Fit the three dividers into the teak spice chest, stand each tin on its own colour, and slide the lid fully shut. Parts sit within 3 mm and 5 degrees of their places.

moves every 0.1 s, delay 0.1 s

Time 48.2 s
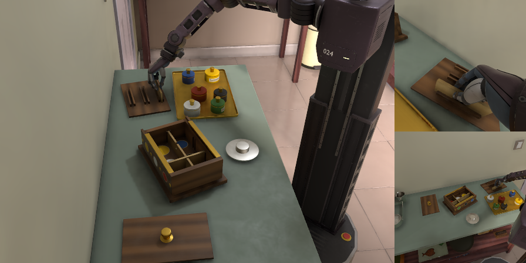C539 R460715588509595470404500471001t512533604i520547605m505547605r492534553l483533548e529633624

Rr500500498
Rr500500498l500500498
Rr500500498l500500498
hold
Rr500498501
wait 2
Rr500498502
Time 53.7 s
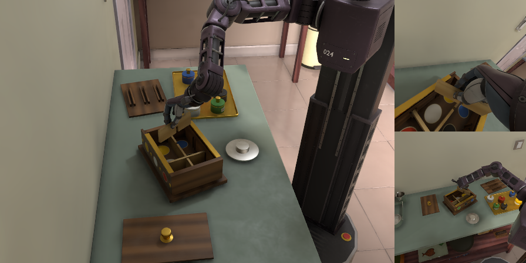C539 R479689494478595479429499570001t512533604i520546605m504547605r492529554l483533545e519619546

hold
R501501500501503500500
R500504499502505501500
R500510499
R501515500501502500500
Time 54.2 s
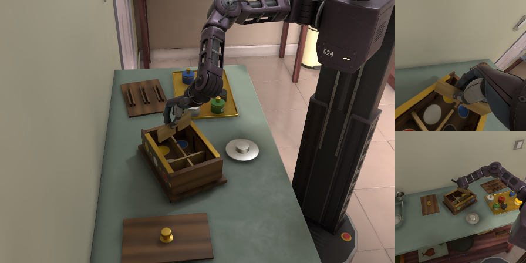C539 R478690494477595481431498573001t512533604i520546605m504547605r492529554l483533545e520620544

R502517501500501500500
R502515501500502500500
R501509501500505500500
R501504500500509500500
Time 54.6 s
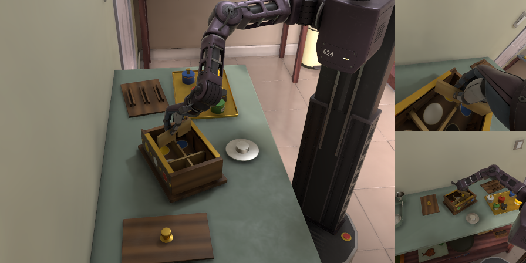C539 R478697494476596482433498574001t512533604i520546605m504547605r492529554l483533545e520624542

R501501500500511501500e507502488
R501501501500512501500e509499484
R500500502500515500500e512498480
R500501502500517500500e514503476
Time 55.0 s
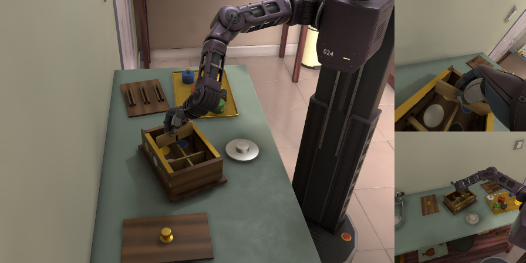C539 R478698495473595486446497584001t512533604i520546605m504547605r492529554l483533545e524626536

R500500501500512500500
hold
R502499501500501500500
R502499501
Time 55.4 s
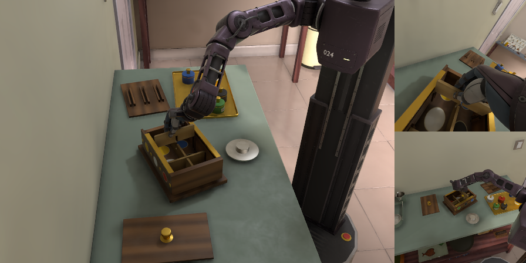C539 R477699495472596490458497591001t512533604i520546605m504547605r492529554l483533545e527627532

hold
hold
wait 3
R501500500
R501502499500501499500
